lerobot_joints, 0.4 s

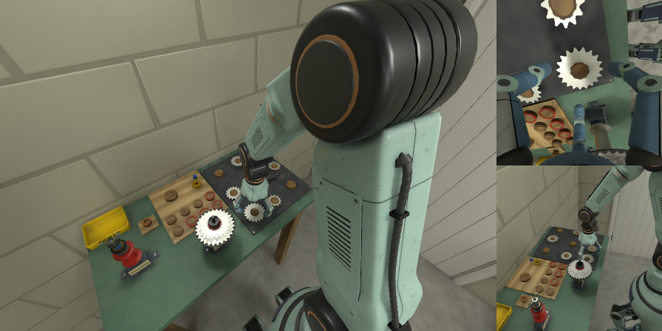R joints 11 9 130 2 33 -148, 333 -69 61, 0 -1 -100, -71 71 0, 85, tips 0 -51 146, 44 25 146, -43 25 146. Torso joints 262. Base. Camera 40 163 645, 57 -40 -71, -58 -82 0
{"j1.pos": 10.9, "j2.pos": 9.5, "j3.pos": 129.7, "j4.pos": 2.1, "j5.pos": 32.6, "j6.pos": -147.6, "grip.pos": 60, "thumb_x.pos": 0.0, "thumb_y.pos": -50.7, "thumb_z.pos": 146.3, "index_x.pos": 43.6, "index_y.pos": 24.9, "index_z.pos": 146.4, "middle_x.pos": -43.5, "middle_y.pos": 25.4, "middle_z.pos": 146.4, "t1.pos": 262.4, "forward.pos": 0.0, "left.pos": 0.0, "turn_left.pos": 0.0}

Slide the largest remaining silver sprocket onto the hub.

{"j1.pos": 11.5, "j2.pos": 12.2, "j3.pos": 130.3, "j4.pos": 2.7, "j5.pos": 29.0, "j6.pos": -148.2, "grip.pos": 60, "thumb_x.pos": 0.0, "thumb_y.pos": -50.8, "thumb_z.pos": 146.3, "index_x.pos": 43.9, "index_y.pos": 25.0, "index_z.pos": 146.4, "middle_x.pos": -43.7, "middle_y.pos": 25.7, "middle_z.pos": 146.4, "t1.pos": 262.4, "forward.pos": 0.0, "left.pos": 0.0, "turn_left.pos": 0.0}
